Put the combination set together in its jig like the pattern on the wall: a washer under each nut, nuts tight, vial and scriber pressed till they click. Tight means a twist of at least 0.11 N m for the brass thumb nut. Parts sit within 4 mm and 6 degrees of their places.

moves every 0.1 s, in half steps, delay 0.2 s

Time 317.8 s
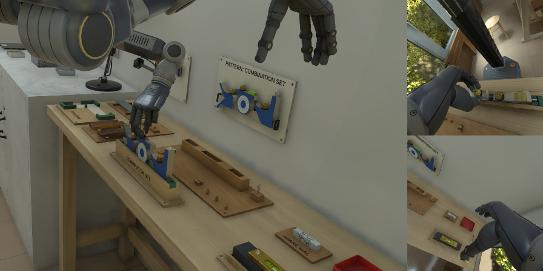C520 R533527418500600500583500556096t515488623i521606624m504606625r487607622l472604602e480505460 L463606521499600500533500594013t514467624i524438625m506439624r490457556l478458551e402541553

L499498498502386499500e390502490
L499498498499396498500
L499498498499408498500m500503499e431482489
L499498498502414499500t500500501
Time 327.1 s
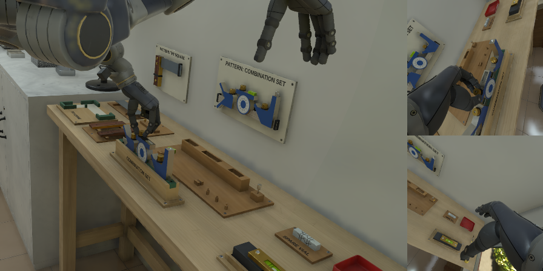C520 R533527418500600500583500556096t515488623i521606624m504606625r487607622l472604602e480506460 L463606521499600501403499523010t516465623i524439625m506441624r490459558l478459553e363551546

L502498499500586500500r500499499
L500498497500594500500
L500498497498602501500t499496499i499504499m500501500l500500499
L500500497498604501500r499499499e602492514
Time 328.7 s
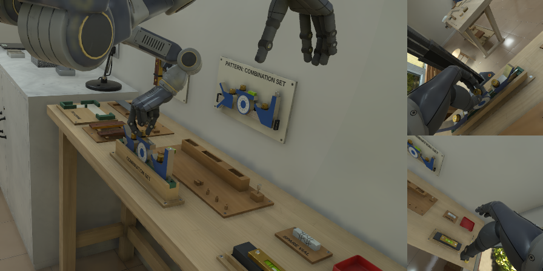C520 R533527418500600500583500556096t515488623i521606624m504606625r487607622l472604602e480505460 L464606521500600499591501540010t515466624i523440625m506441625r489457556l478458551e421534549

hold
L496498498
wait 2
L499498498502496499500t499495499i500502500l500500501
L499498498502486499500t500498500i500501500m500501500
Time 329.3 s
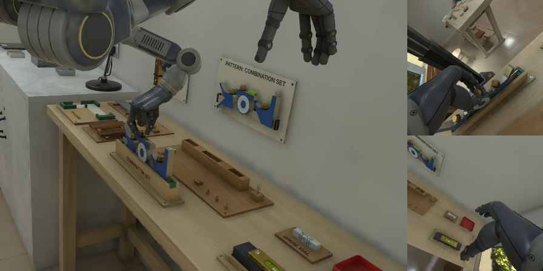C520 R533527418500600500583500556096t515488623i521606624m504606625r487607622l472604602e480505460 L464606521500600499591501541010t515466624i523440625m506441625r489457556l478458551e421534549

L497500500500448500500t500501500i500499500m500499500l500500499e471508511
L497500500500408500500t500502500i500498500m500498500l500500499
L496500501500388500500m500498500e415522523
L497500500500384500500
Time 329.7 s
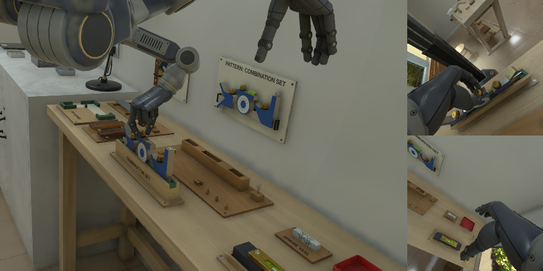C520 R533527418500600500583500556096t515488623i521606624m504606625r487607622l472604602e480505460 L464606521500600500582500557012t514467624i524439625m506441625r489457556l477458551e418535550

L497500500500386500500e392518514
L499498498502386499500m500499500
L497498497502386499500e385506499
L497498497499388498500
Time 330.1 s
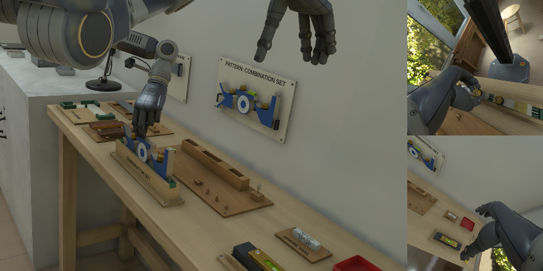C520 R532527418500600500583500556096t515488623i521606624m504606625r487607622l472604602e480505460 L463606521499600500512500599015t515468624i524438625m506438625r489457556l477458550e397540554

L497498497499400498500e414484490
L497498497500414500500
L499498498500420500500e469446500
L500500497502428499500m500501500
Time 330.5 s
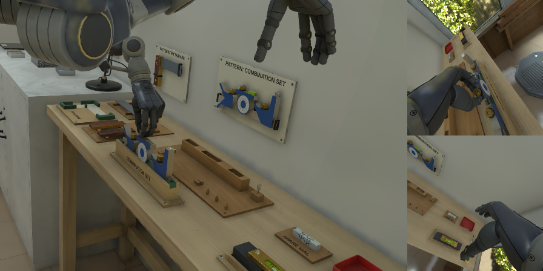C520 R532527418500600500583500556096t515488623i521606624m504606625r487607622l472604602e480505460 L463606521500600500436500576015t515468624i524438625m506438625r489457556l477458550e374539553

L499500496500436500500e482490497
L498498494499438498500i499501499e465564480
L499498496500434500500e465610467
L499498498501424502500
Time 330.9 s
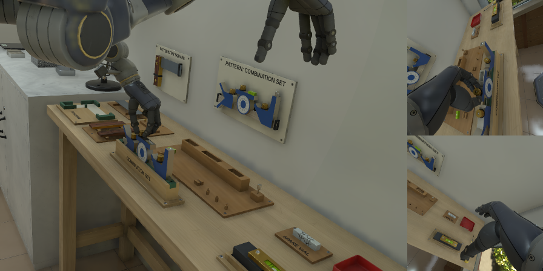C520 R533527418500600500583500556096t515488623i521606624m504606625r487607622l472604602e480506460 L463606521499600500405499533015t515468624i524437626m506438625r489457556l477458550e368531553

L500498500503416500500
L503498500503404500500
L503498500502394499500i501500501
L502498499502420499500
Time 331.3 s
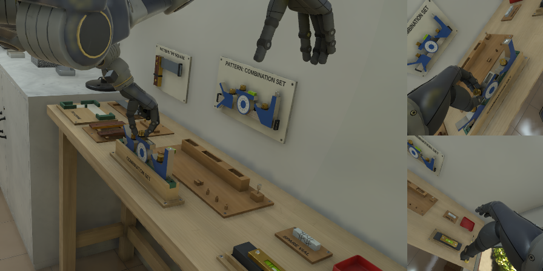C520 R532527418500600500583500556096t515488623i521606624m504606625r487607622l472604602e480505460 L462606520499600499402499478015t515468624i523438625m506438625r489457556l477458550e364554545

L499500498503464500500
Lt500501500m500499500r500502502l501500501
hold
Lt500498500i500503500m501501501r501502507l501502506
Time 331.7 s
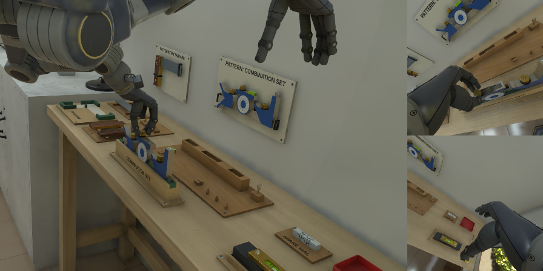C520 R533527418500600500583500556096t515488623i521606624m504606625r487607622l472604602e480505460 L463606520500600500428500430015t515468624i524438626m506438625r489457556l477458550e375571538

Li500502499m501500500r501501509l501503508
Lt501493499i499504499m500502499r500500506l501502506
Lt501491497i499505498m500503498r500499499l501500500
L500498497500502500500t501495498i499504499m500502499r500500497
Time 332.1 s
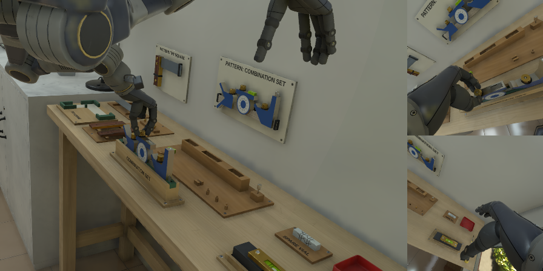C520 R532527418500600500583500556096t515488623i521606624m504606625r487607622l472604602e480505460 L463606521500600500428500430014t515468624i524439626m506438625r490460563l478460556e375571538

L499498498500534500500i499505499r500500497
L499500498500582500500t501494499m500501500r500500497l500500498e436420535
L496500498498600501500i499506499m500502500l500500498
L494498499498596501500t500492498r500500497l500499498
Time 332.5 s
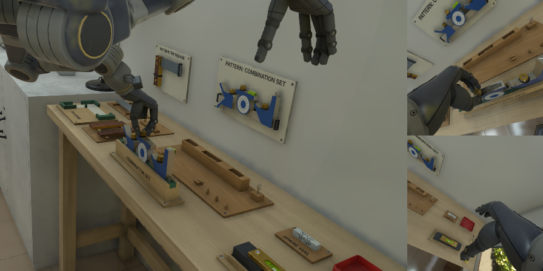C520 R533527418500600500583500556096t515488623i521606624m504606625r487607622l472604602e480505460 L463606520500600500422500438011t515466624i523439626m506440624r490459562l479460556e373569539

L496498498499588498500t500491497i499506498m500503499r500499497l500499498
L499500498499578498500l500499498
L500498500499570498500t500491497l500499498
L501498502499566498500r499499498
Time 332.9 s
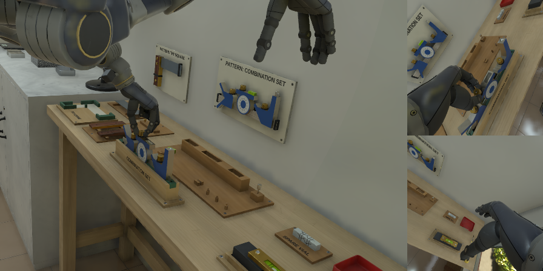C520 R532527418500600500583500556096t515488623i521606624m504606625r487607622l472604602e480505460 L462606520499600500400499504010t515465624i523440626m506441624r490459558l478459553e364545549

L501498502500570500500e525516505
L499498498500582500500
L499498496499590498500
L500498497499600498500
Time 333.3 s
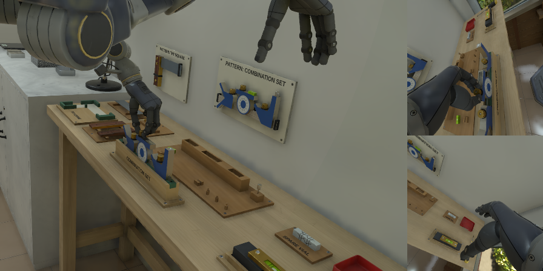C520 R533527418500600500583500556096t515488623i521606624m504606625r487607622l472604602e480505460 L463606521499600501415499553010t515465624i523440626m506441624r490458556l478458551e369537552

L502498499500610500500e604502513
L500498497500616500500
L500498497500618500500e624484499
L497498497501618502500
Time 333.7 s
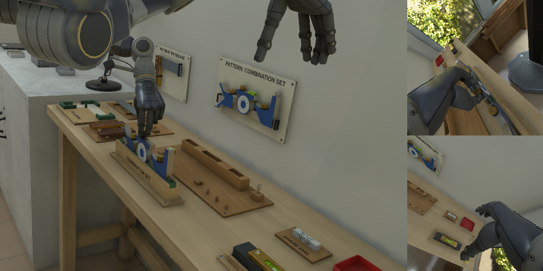C520 R532527418500600500583500556096t515488623i521606624m504606625r487607622l472604602e480505460 L463606521500600500473500596009t515465624i523440626m506441624r490458556l478458551e385542554

L497498497503616500500t499492498m500503499r500499500e612476482
L497498497500616500500
L499498498500610500500e585476474
L499498498501572502500t499495498i500504498m500502499
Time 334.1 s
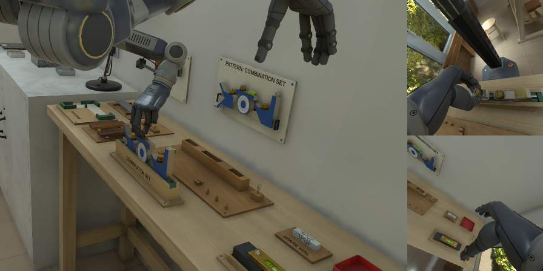C520 R533527418500600500583500556096t515488623i521606624m504606625r487607622l472604602e480505460 L463606521500600500557500582010t515465624i523440626m506441624r490458556l478458551e409539552

Li500504499
L497498500500504500500
hold
hold
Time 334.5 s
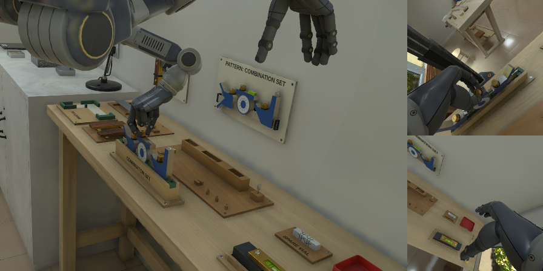C520 R533527418500600500583500556096t515488623i521606624m504606625r487607622l472604602e480505460 L464606521499600500591500541010t514466624i524440625m506441624r490457556l478458551e421535549

hold
L497498497500496500500t500497499i500501499m500501499
L497498497500484500500t501500500i500500499m500500501
L497498500500446500500t500501500i500498500m500498500e466510512
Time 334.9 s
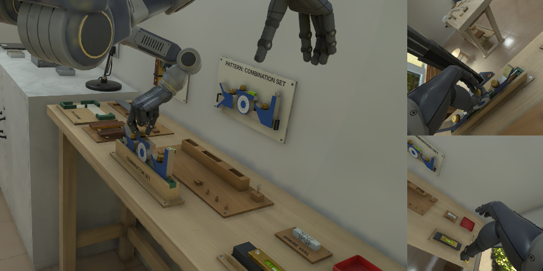C520 R533527418500600500583500556096t515488623i521606624m504606625r487607622l472604602e480505460 L464606521500600500591500541010t514466624i524441625m506441624r490457556l478458551e421535549

L496498501502408499500t500502500i500498500m500498500
L496500501502390499500e413522523
L497500500500386500500i500499500
L497498500499384498500e392516514
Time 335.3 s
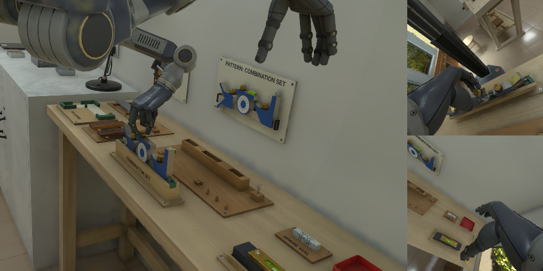C520 R533527418500600500583500556096t515488623i521606624m504606625r487607622l472604602e480505460 L463606521500600501569500572014t514468624i524439625m506438625r490457556l478458551e413538551

L497498497499384498500
L499498498502386499500e385512496
L497500497502388499500e396500490
L497498497500400500500
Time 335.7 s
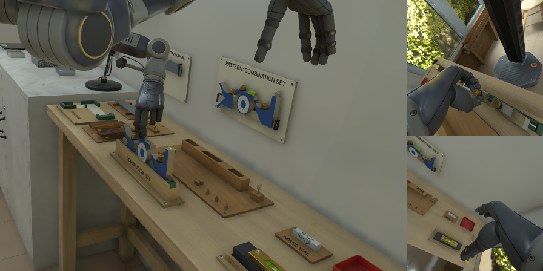C520 R533527418500600500583500556096t515488623i521606624m504606625r487607622l472604602e480505460 L463606521500600500490500599015t514468624i524438625m506438625r490457556l478458551e390542554

L497498497500412500500
L499500498500418500500e458466496
L497500497500422500500e468476496
L498500494500428500500e466536481
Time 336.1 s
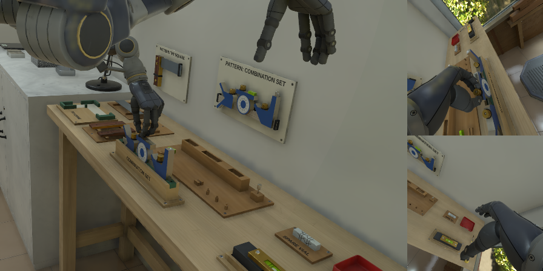C520 R532527418500600500583500556096t515488623i521606624m504606625r487607622l472604602e480505460 L463606521499600500424499565016t514468624i524438625m506438625r490457556l478458551e371540552

L498498494500428500500m500501499e469586466
L500498497502420499500
L500498500502414499500
L502498499502406499500
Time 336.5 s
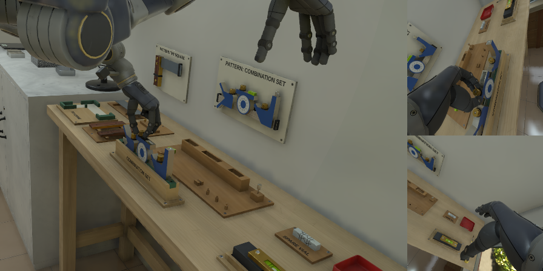C520 R533527418500600500583500556096t515488623i521606624m504606625r487607622l472604602e480505460 L462606520499600500401499515015t514468624i524438625m506438624r490457556l478458551e363546548

L503498500503394500500
L502498499501408502500
L497500497501450502500i500499500m500500501r500502502l500501501
Lt501501500m500499501r500502504l500500503
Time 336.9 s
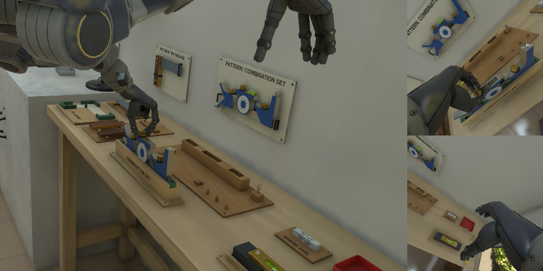C520 R532527418500600500583500556096t515488623i521606624m504606625r487607622l472604602e480505460 L463606521500600500415500448015t514468624i524438625m506438624r490457556l478458551e369569538

Lr500501504
Lr500500504l500500503
Lr500501504l501502503
Lr500501504l501502503
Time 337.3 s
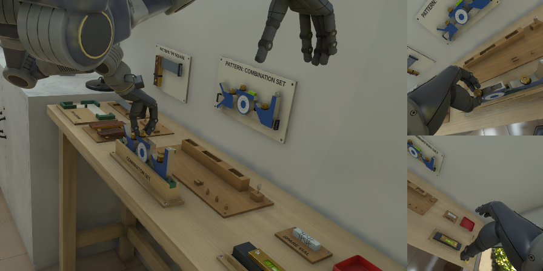C520 R533527418500600500583500556096t515488623i521606624m504606625r487607622l472604602e480505460 L463606520500600500428500430017t515469624i524437625m506438625r490459560l478459554e375574535

L502500499l501501503
Lr500500502l501501502
L500500497l500500502
Lr500500501l500500501
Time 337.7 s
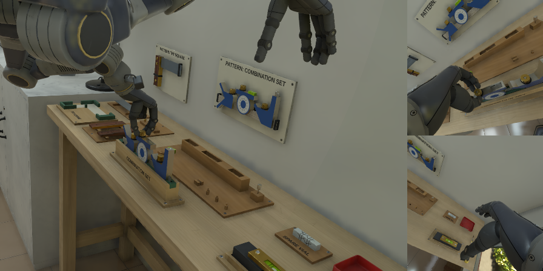C520 R533527418500600500583500556096t515488623i521606624m504606625r487607622l472604602e480505460 L463606521500600500428500430017t515469624i524437625m506437625r490460564l479461558e375574535

hold
Lt500498500i499503500m500502500
Lt500497500i499505500m500504500
Li500505500
Lt500501500i500505500m500504500
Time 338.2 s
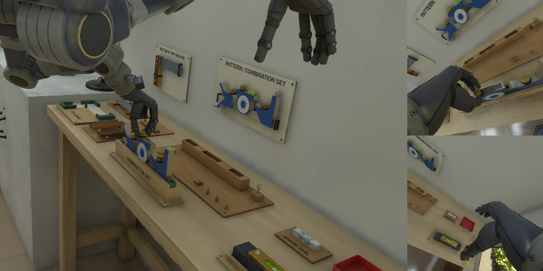C520 R533527418500600500583500556096t515488623i521606624m504606625r487607622l472604602e480505460 L463606520500600500428500430015t515468624i524438625m506438625r490460566l478461559e375574535

Lt500498500i500501500m500501500
Lt501490497i499504498m500503498r500500499l500500499
Lt502481494i498507497m499505497r500500497l501500497
Lt502480493i498509496m499508496
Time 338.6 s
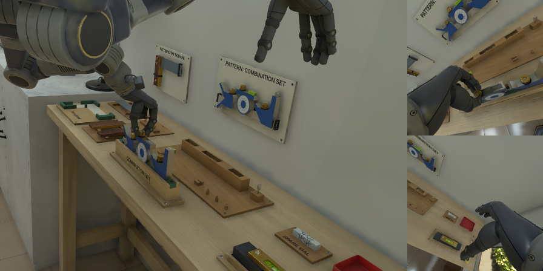C520 R533527418500600500583500556096t515488623i521606624m504606625r487607622l472604602e480505460 L463606520500600500428500430012t515469624i524441626m506441625r490460566l478461559e375574535

L499500498500504500500i498510497r500500497l501499497
L497500500500538500500r500500497e464464522
L496498498500580500500t503483494l500500498
L496500498500598500500i498510496r500500497l500500498
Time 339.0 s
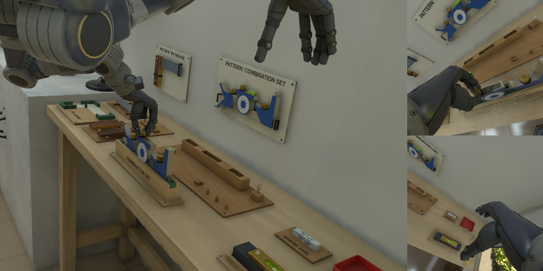C520 R533527418500600500583500556096t515488623i521606624m504606625r487607622l472604602e480505460 L463606520500600500425500434009t514465623i523441625m506442624r490460562l479460556e375574535

L496500498500600500500
L497500500499590498500t500484494i498511496m500506498r500499497l500499498
L500498500499578498500
L500498500500572500500
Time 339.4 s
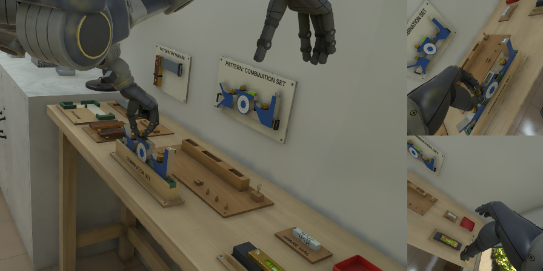C520 R532527418500600500583500556096t515488623i521606624m504606625r487607622l472604602e480506460 L462606520499600501400499498008t517465623i523441625m505443624r490460559l479460553e363555545

L500500500500572500500t498484494r500499499l500499498
L500498500499574498500
L500498500499578498500
L500500500500588500500r500499499
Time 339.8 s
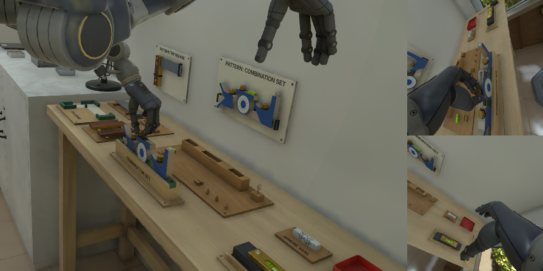C520 R533527418500600500583500556096t515488623i521606624m504606625r487607622l472604602e480506460 L463606521499600501414499550008t517465623i523441626m505443624r490459557l478459551e367539551

L500500497500598500500e585514512
L500498497500604500500t497484495r499499499
L500498497500604500500e609488509
L500500497500604500500
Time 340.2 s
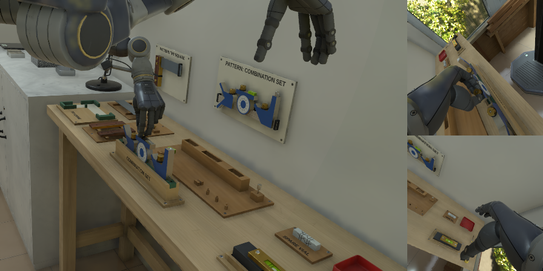C520 R533527418500600500583500556096t515488623i521606624m504606625r487607622l472604602e480505460 L463606521500600500464500593008t517465623i523441626m505443624r490458556l478458551e379543553

L499498498501604502500e609482493
L497498497501604502500
L497500497500604500500t497484494r500499500e596478481
L499500498500602500500
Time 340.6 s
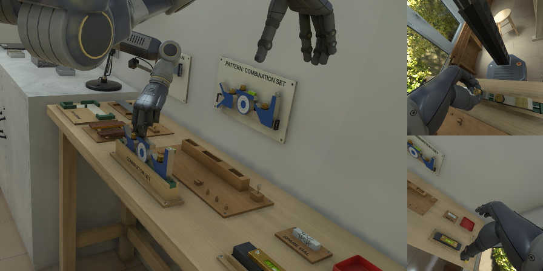C520 R533527418500600500583500556096t515488623i521606624m504606625r487607622l472604602e480505460 L463606521500600500540500592008t516465624i523441626m505443624r489457556l478458551e402541554

L499498498502592499500e570478478
L499498498501556502500
hold
L497498500500502500500
